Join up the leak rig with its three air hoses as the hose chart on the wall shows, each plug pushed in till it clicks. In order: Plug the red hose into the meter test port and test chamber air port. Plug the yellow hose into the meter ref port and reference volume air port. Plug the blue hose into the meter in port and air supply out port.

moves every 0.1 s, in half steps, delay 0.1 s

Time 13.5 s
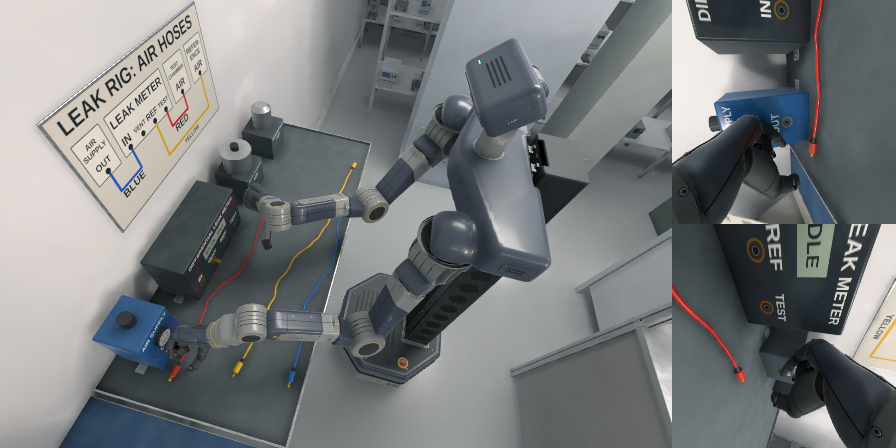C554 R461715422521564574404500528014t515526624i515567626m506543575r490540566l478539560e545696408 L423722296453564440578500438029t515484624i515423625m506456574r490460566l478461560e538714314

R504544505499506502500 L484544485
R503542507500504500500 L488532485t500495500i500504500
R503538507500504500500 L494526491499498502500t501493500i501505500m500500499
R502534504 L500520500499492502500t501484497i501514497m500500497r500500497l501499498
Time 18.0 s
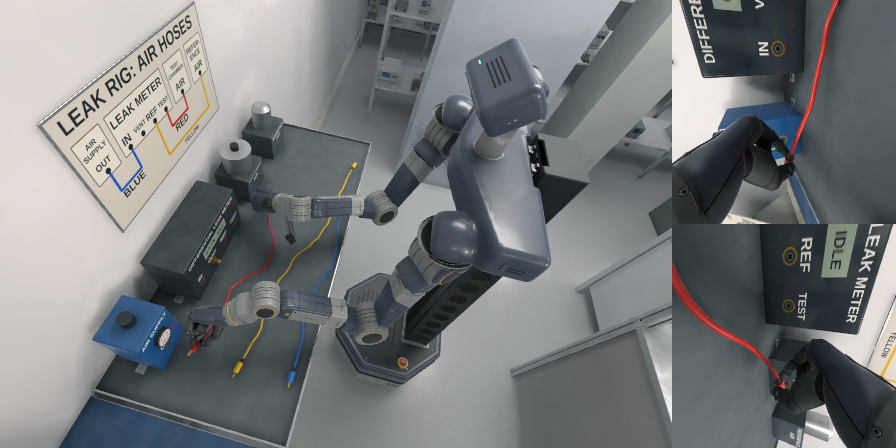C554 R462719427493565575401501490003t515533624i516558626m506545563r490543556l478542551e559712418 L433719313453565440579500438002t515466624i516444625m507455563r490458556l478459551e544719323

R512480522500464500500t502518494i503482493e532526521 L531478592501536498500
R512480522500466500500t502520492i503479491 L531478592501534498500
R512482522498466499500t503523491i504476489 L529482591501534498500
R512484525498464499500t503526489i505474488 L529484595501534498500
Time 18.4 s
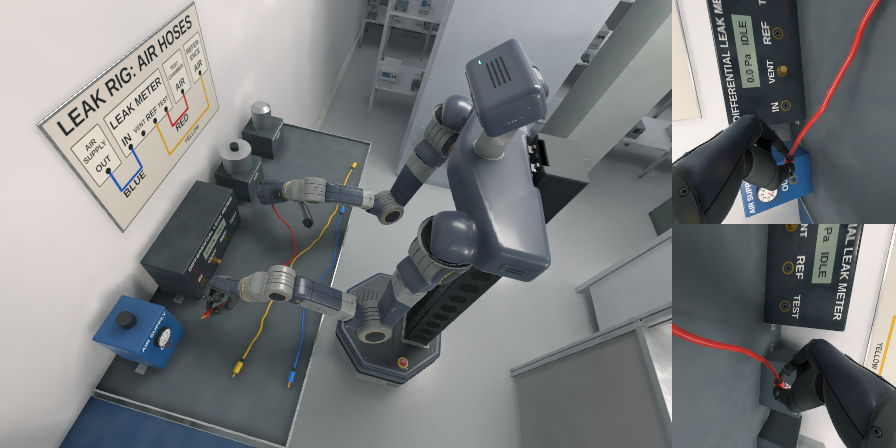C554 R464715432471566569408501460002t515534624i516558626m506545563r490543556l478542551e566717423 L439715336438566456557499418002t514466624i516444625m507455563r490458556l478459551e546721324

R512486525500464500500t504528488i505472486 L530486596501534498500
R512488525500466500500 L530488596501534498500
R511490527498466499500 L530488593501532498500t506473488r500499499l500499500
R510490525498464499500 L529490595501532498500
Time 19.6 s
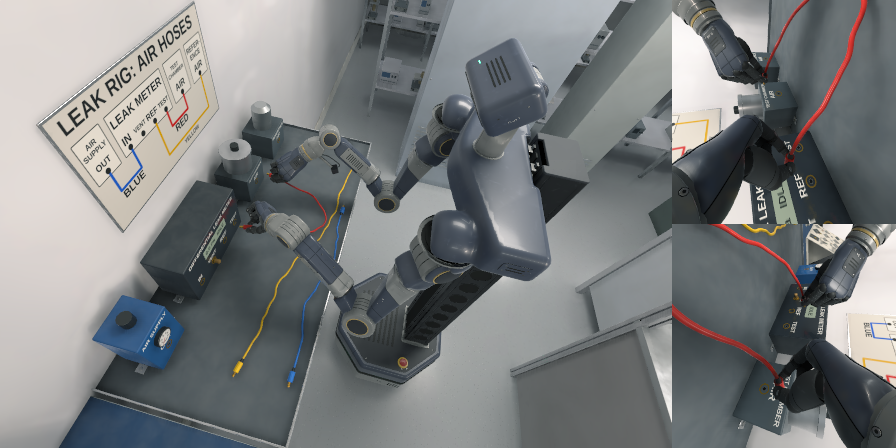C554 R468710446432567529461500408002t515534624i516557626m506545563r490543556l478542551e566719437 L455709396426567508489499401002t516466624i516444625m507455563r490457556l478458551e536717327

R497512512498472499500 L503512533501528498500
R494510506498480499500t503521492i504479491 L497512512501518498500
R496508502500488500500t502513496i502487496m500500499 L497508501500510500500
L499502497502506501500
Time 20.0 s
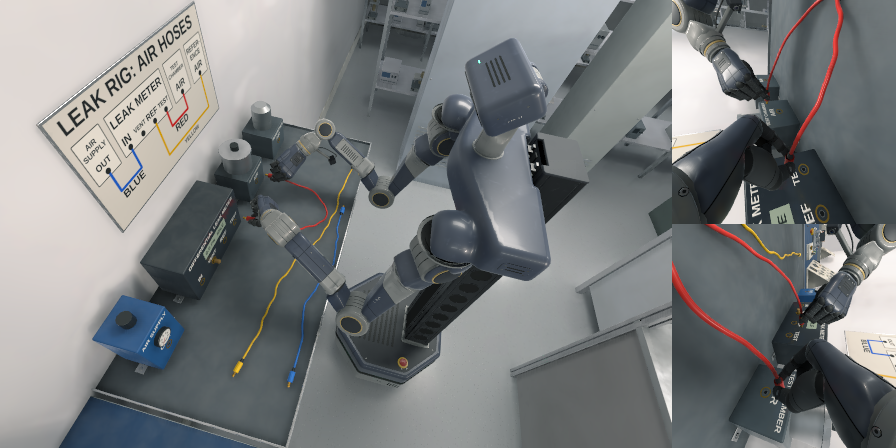C554 R466712447428568517477500403002t516534624i516558626m506545563r490543556l478542551e563718440 L455712401429568519474500403002t516466624i516444625m507455563r490457556l478458551e533715327

Ri502486495
hold
hold
hold
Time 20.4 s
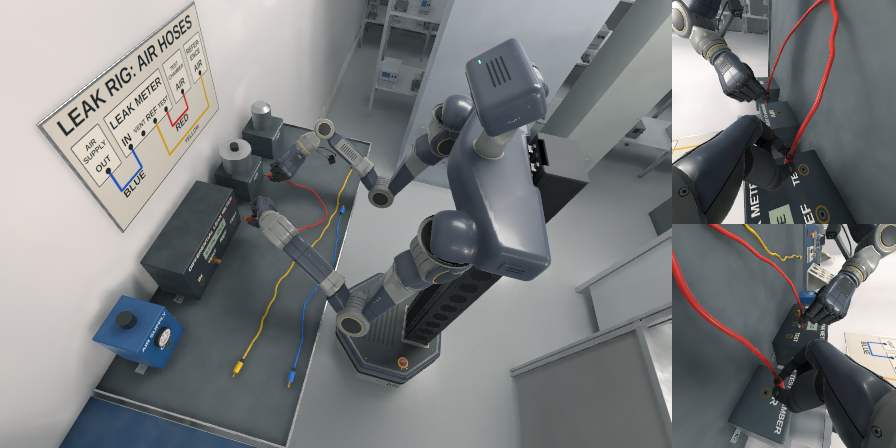C554 R466712447428568517477500403003t516533624i516558626m506545562r490543556l478542551e563718440 L455712401429568520473500404002t516466624i516444625m507455563r490457556l478458551e533715327

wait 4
R504500498 L501500498
hold
hold
hold
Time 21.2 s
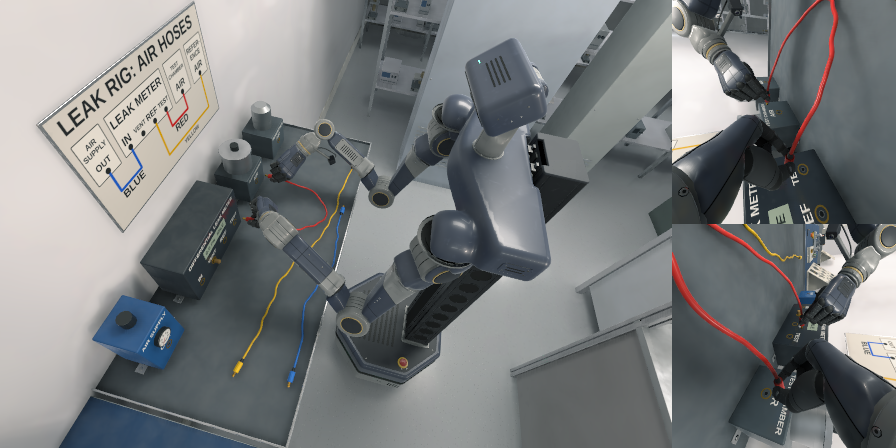C554 R466712447428568517477500403003t516533624i516558626m506545562r490543556l478542551e563718440 L454712400429568520473500404002t516466624i516444625m507455563r490457556l478458551e533715327

L502500501498500499500
hold
R499504502 L499504502
R494512501 L494514501
R491520503 L490522501501500503500
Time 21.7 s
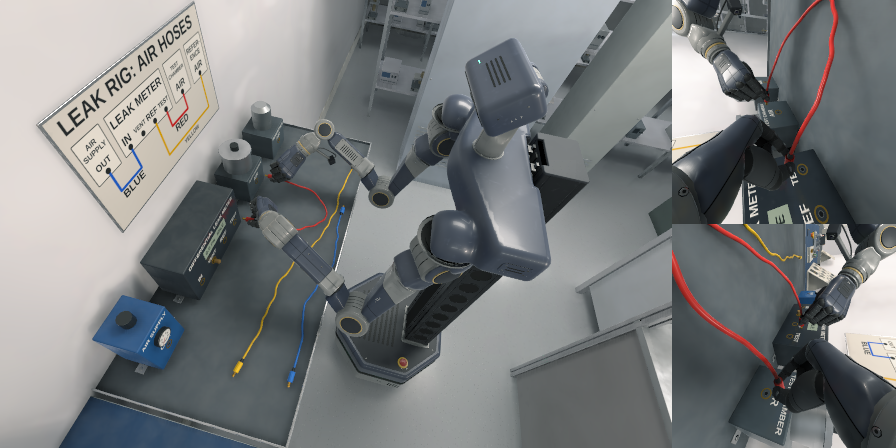C554 R466714447429568517477500403003t516533624i516558626m506545562r490543556l478542551e563718440 L454714401429568519473500404002t516466624i516444625m507455563r490457556l478458551e533715327

R486528507 L486528500
R485530509 L483530501
R486526507 L484526502
R486518503 L486518503
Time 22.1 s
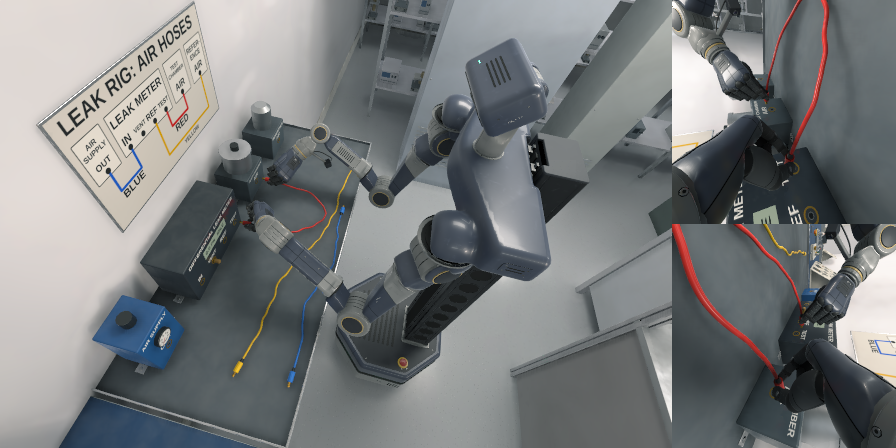C554 R462719448429568517477500403003t516533624i516558626m506545562r490543556l478542551e564718440 L450720401429567520473500404002t516466624i516444625m507455563r490457556l478458551e534716327

R487510501 L490512505
R493504500500498500500 L492504505
R498500499
L502498501
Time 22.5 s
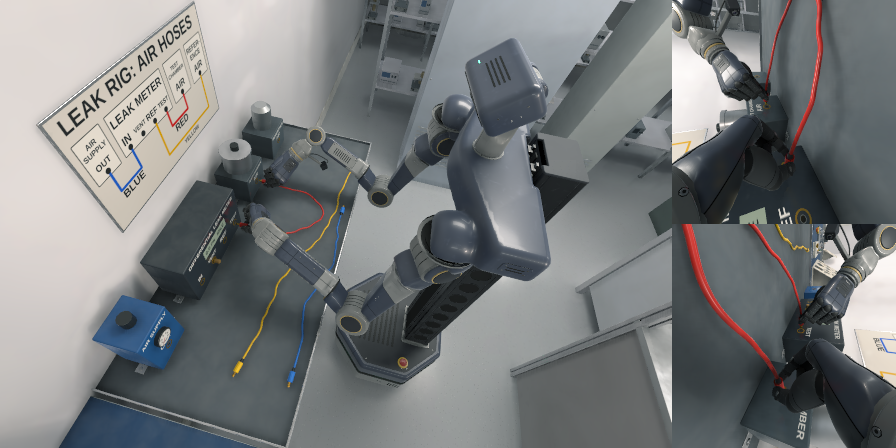C554 R460722449428568516478500403003t516533624i516558626m506545562r490543556l478542551e562717441 L448722402429567520473500404002t516466624i516444625m507455563r490457556l478458551e533715328

hold
hold
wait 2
R498500499 L499500502
R494500498 L495500504501502503500
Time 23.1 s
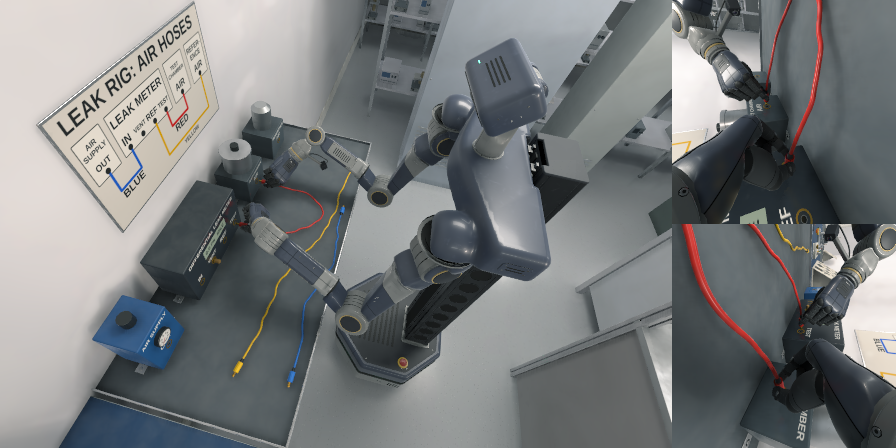C554 R460722449428568516478500403003t516533624i516558626m506545562r490543556l478542551e562717441 L448722402429567520473500404002t516466624i516444625m507455563r490457556l478458551e533715328

R494500498 L494500506
R494500498 L495500504
R496500499 L498500503
R497500498 L498500503
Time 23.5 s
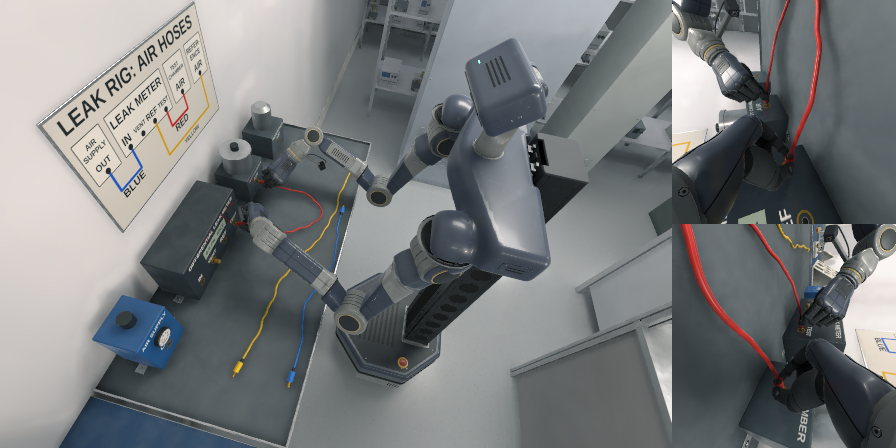C554 R458722448428568516478500403003t516533624i516558626m506545562r490543556l478542551e561717441 L446722403428566520472500404002t516466624i516444625m507455563r490457556l478458551e532714328

R498498496500502500500 L499498504
R498498496t501515495i502487495 L499498504
L499500502
R501500503 L498500499
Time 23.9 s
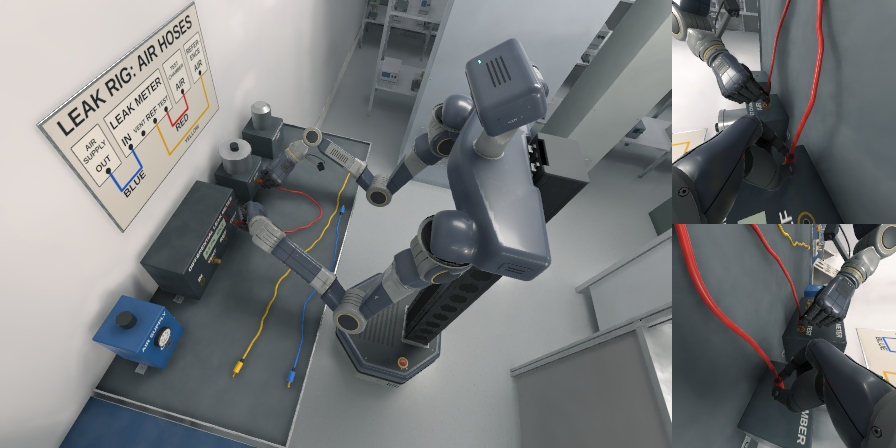C554 R457722448429568517477500403003t516533624i516558626m506545562r490543556l478542551e561717441 L446722404428566520472500404002t517466624i516444625m507455563r490457556l478458551e531714329

R501500506t500516495i502485495m500500501 L498498496t503473489
R500500507t500514495i502487495 L497498493
R495498504 L492500497
R490498501t501517495i503483494 L489500502
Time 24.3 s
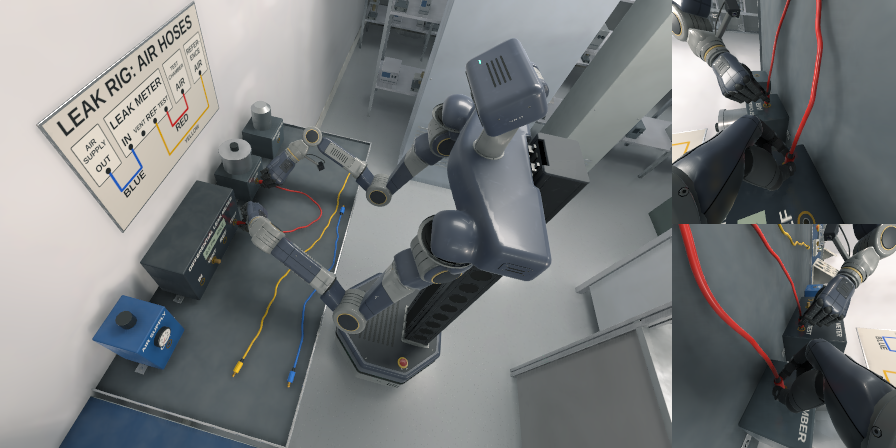C554 R457722449429568517477500403002t516534624i516558626m506545563r490543556l478542551e560716441 L445722403428566521472500404002t516466624i516443625m507455563r490457556l478458551e531714328

Rt501519493i503480492
Rt501522492i504478491
Rt501524490i505475489
Rt501527488i505472487
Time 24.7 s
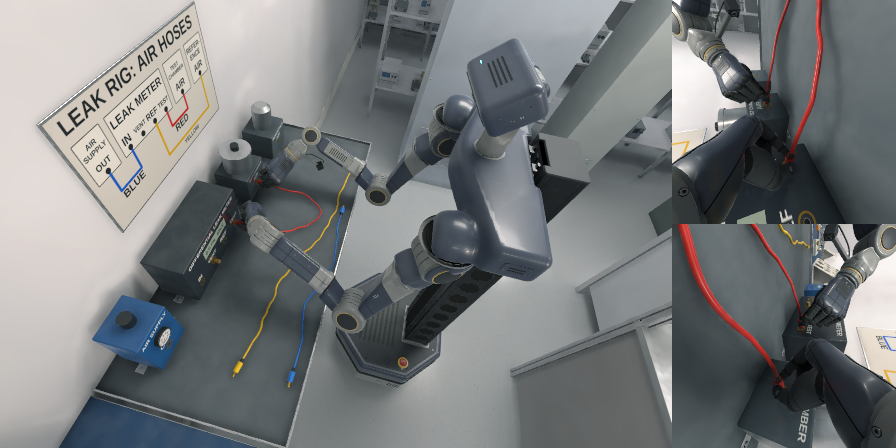C554 R456722449429568517477500403002t516535624i516558626m506545563r490543556l478542551e560716441 L445722404428566521472500404002t516466624i516444625m507455563r490457556l478458551e530713329

Rt502528488
Ri506471486
hold
R497500501t503532485i506467483 L494500498t503469485i506530484
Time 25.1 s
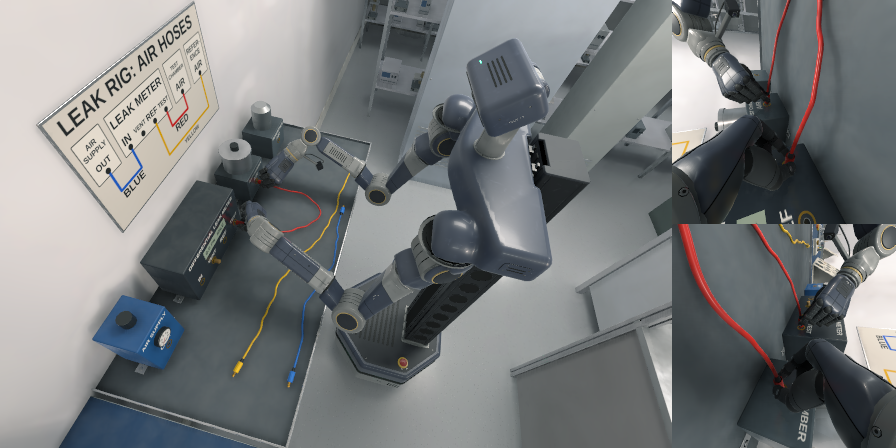C554 R456722449429568517477500403001t516535624i516558626m506545563r490543556l478542551e560716441 L445722404428566521472500404002t517466624i516444625m507455563r490457556l478458551e530713329

R492500505t503533484i507466482 L489500498t503468485i506531483
R488500507e488494497 L487500498t503467485
R486500507e486492496 L482502498t503468485
R483502508 L478502500
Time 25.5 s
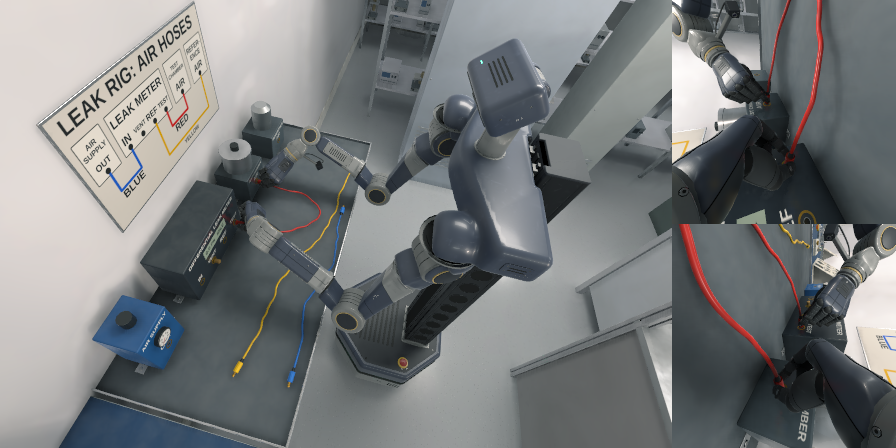C554 R456722449429568516477500403001t517535624i516558626m506545563r490543556l478542551e558715441 L444722404428567521472500404002t517466624i516444625m507455563r490457556l478458551e529713329

R480502509 L476502501
R476502511 L473502501
R473502511 L471504500
R473502511501502503500 L474504500
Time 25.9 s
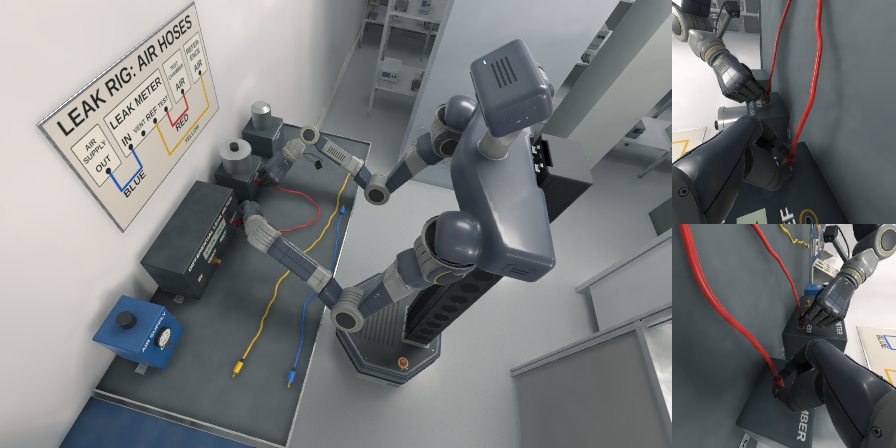C554 R455722449429569516478500402001t518536624i516558626m506545563r490543556l478542551e557714441 L443722404429567521472500404001t517466624i517444625m507455563r490457556l478458551e527712329

Li506532482
hold
hold
R492502505 L489502498500498500500
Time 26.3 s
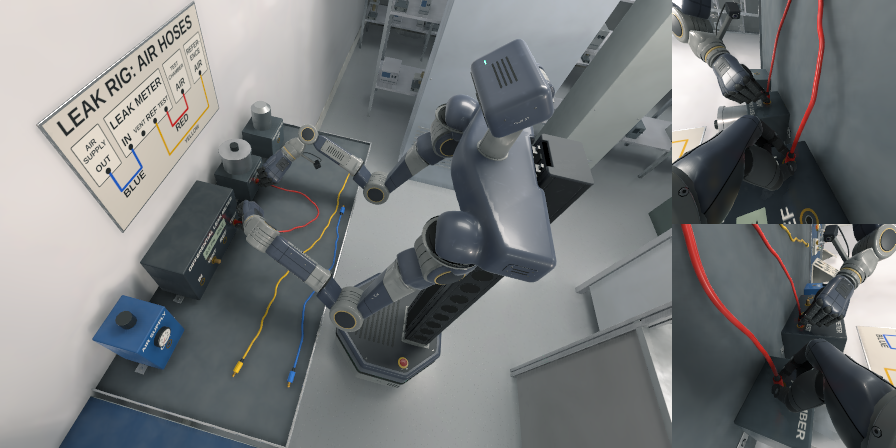C554 R454722449429568516478500402001t518535624i516558626m506545563r490543556l478542551e557714441 L443722404429567521471500404001t518466624i517444625m507455563r490457556l478458551e527712329

R503500499499500502500 L502500497
R507500497 L507500497
R508498498 L509500497
R508498498502500501500
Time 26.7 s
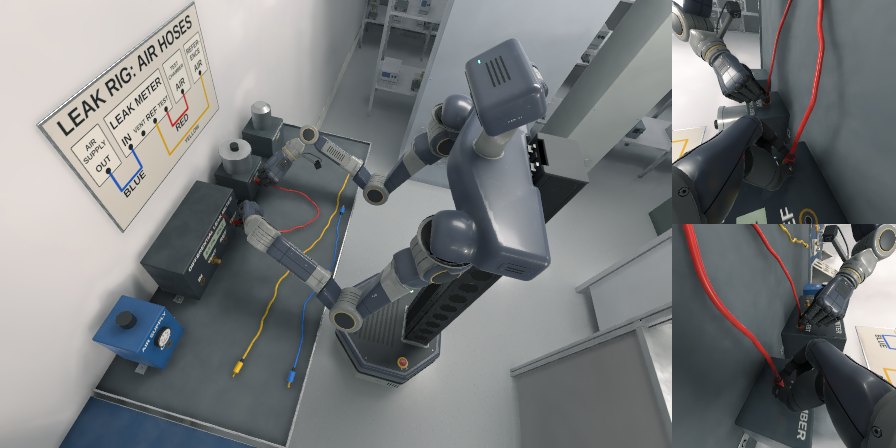C554 R455722449428568516478499402001t517535624i516558626m506545563r490543556l478542551e558715441 L443722404429567521472500404002t516466624i516444625m507455563r490457556l478458551e529713329

Rt503529486i506468483m500500499 L507498497
Rt502521492i504475489 L507498497
hold
Rt503525490i504472487
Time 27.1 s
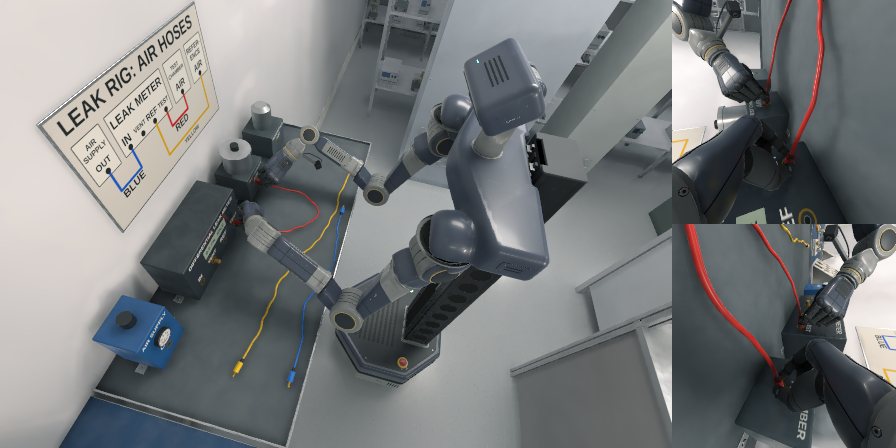C554 R455722450428567516478500402002t516535624i518558626m506545562r490543556l478542551e559716441 L443722404428567521472500404002t515466624i516444625m507455563r490457556l478458551e529713329

Rt504529487i504470484
Rt504532485i504467482
R503496499t506533483i506466481 L504498498
Lt506468485
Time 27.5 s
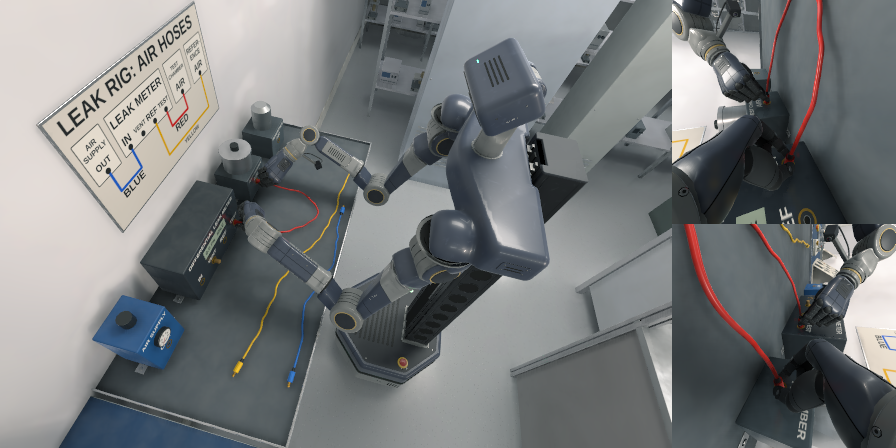C554 R455722449428568516478500402001t515535624i516557626m507545562r490543556l478542551e559715441 L443722404428567521472500404001t515466624i516444625m507455563r490457556l478458551e529713329

Rt506533484
hold
Rt505530487i506469484 Lt505471488i506529485
R506498499t502514495i502485494 L506498499t502486496i502514495
R507498497t500499500i500501500 L507498497t500501500i500499500
Rt500498500i500502500 Lt500502500i500498500
R504498498t500498500i500503500 L504498498t500503500i500498500
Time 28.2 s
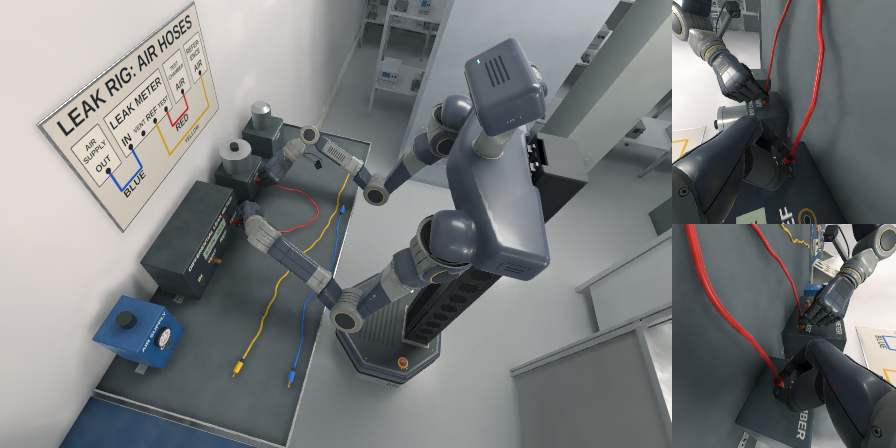C554 R455722449428568516478500402005t515532624i516560626m507545562r490543556l478542551e559715441 L443722404429567521472500404005t515468624i516441626m507455563r490457556l478458551e530713329

R501498498t501497500i500503500 Lt501503499i500498499
R500496500499500502500t501493500i500508500m500500502r500499502l500499501 L500496500t500506500i499492499m500500502r500501502l500501501
R506486499t500493500i499507500m500499507r500498506l501498505 L503486499t500504500m500501507r500502506l501502505
R513474499t499497500i499504499m500499505r500499505l500499504 L511474498t500503501m500501505r500500505l500501503
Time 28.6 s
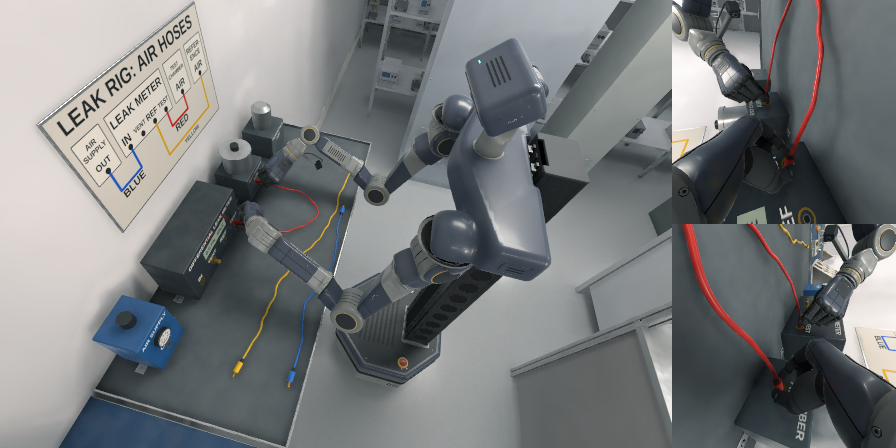C554 R455721449428567516478499402012t516528624i516565626m507545563r490542557l478541551e559715441 L444722403429567520472500404011t515472624i515436625m507455564r490458557l478459552e529713329

R524460499m500499507r500499503l501498504 L521460490m500503505r500501503l501502505
R534450503m500500505r500500502l501498503 L531448482i500500501m500502504r500500502l501501504
R543442507m500500505r500500502l501499503 L535440475r500500502
R548438507r500500502 L539438470i500501500r500500502
